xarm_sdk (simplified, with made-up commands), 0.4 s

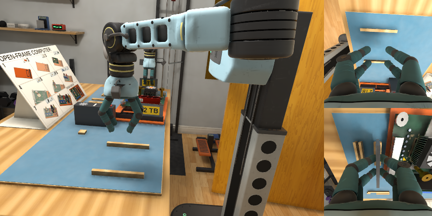R 393 -361 92, 0 0 -100, -1 100 0, 0, tips 19 -8 130, 19 8 130, -19 7 131, -19 -9 130. L 402 320 142, 0 0 -100, 100 4 0, 31, tips 19 24 131, 19 -23 131, -19 -24 131, -19 24 131. Base. Camera 291 857 396, 1 -94 -35, -100 -4 6
right.set_servo_cartesian([392.6, -361.1, 91.8, 179.9, 0.1, -179.3])
right.set_gripper_position(0)
right.move_thumb(18.6, -8.1, 129.7)
right.move_index(18.6, 7.7, 130.5)
right.move_middle(-18.6, 7.3, 130.8)
right.move_ring(-18.6, -8.6, 130.2)
left.set_servo_cartesian([402.3, 319.8, 141.6, 179.9, 0.3, 92.1])
left.set_gripper_position(235)
left.move_thumb(18.7, 23.7, 131.2)
left.move_index(18.6, -23.3, 130.9)
left.move_middle(-18.6, -23.6, 131.3)
left.move_ring(-18.6, 23.6, 130.8)
base.move(0.0, 0.0, 0.0)

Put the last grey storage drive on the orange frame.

right.set_servo_cartesian([397.6, -336.5, 169.5, 179.8, 0.1, -163.7])
right.move_thumb(18.5, 21.5, 109.1)
right.move_index(18.6, -33.6, 93.0)
right.move_middle(-18.6, -35.5, 91.3)
right.move_ring(-18.6, 33.6, 92.2)
left.set_servo_cartesian([402.0, 319.9, 141.7, 179.9, 0.3, 92.1])
left.set_gripper_position(236)
left.move_thumb(18.7, 23.1, 131.1)
left.move_index(18.6, -23.0, 130.9)
left.move_middle(-18.6, -23.7, 131.2)
left.move_ring(-18.6, 23.7, 130.7)
